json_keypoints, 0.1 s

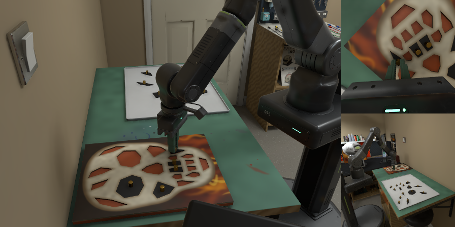R 565 -68 35, 0 0 -100, 81 59 0, 10. Base. Camera 911 547 571, -41 -75 -51, -88 48 0
{"arm": {"points": [565.4, -68.0, 155.2, 552.6, -77.1, 35.2, 577.1, -59.1, 35.1]}, "base": [0.0, 0.0, 0.000]}

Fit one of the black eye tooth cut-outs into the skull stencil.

{"arm": {"points": [565.2, -67.6, 150.5, 556.7, -73.6, 30.5, 572.9, -61.8, 30.4]}, "base": [0.0, 0.2, 0.000]}
